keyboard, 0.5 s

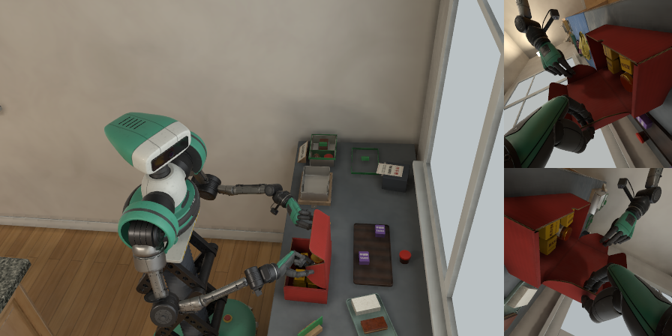R 77 1421 1115, 95 25 -19, 19 0 98, 0, tips 17 43 120, 23 56 123, 6 56 123, -10 42 57, -22 42 51. L 121 1424 1351, 95 27 -16, 16 2 99, 0, tips 17 -44 121, 23 -58 124, 6 -59 123, -10 -43 56, -22 -42 51. Base. Camera 1607, -6 64 77, 100 10 0

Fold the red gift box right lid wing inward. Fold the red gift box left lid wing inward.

R> a5 f1 w20 q1 j1 thumb 1 6 -2 index 1 -3 0 middle 0 -2 -1 ring 0 1 -1 L> a12 f1 s15 i1 e1 thumb 0 -2 -1 index 0 2 0 middle 0 1 0
